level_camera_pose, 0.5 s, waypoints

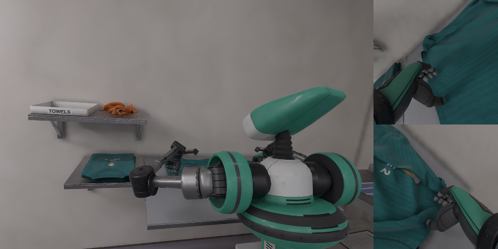R 521 512 1299, 0 100 0, -27 0 96, 58, tips 15 11 124, 21 83 125, 4 84 125, -13 84 122, -28 86 109. L -24 513 1123, 0 100 1, 21 2 -98, 66, tips 14 -7 125, 21 -87 125, 4 -87 126, -13 -88 122, -28 -90 109. Base. Camera 1354, 2 19 98, 100 -9 0
R630628575500600500473500596058t500500500i500500500m500500500r500500500l500500500 L494628531500600501521502402066t500500500i500500500m500500500r500500500l500500500 B500500500

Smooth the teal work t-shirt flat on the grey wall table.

R630630575500600500473500596058t500499500m500501500 L494631531500600501521501402066
